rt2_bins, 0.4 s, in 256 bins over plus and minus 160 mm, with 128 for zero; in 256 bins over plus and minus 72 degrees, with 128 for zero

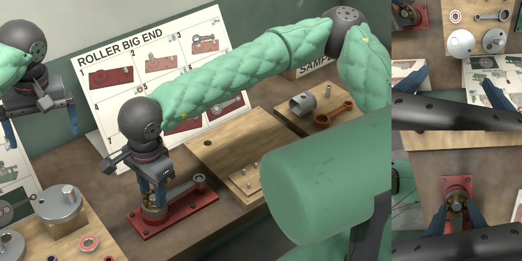R 536 246 928, 0 0 -100, 89 45 0, 42. L 628 431 1083, 2 5 -100, -2 100 5, 110. Camera -211 351 1743, 73 -21 -65, -31 -95 -5

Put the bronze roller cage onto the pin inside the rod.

0 129 128 127 128 128 128 181 129 129 127 128 128 128 0
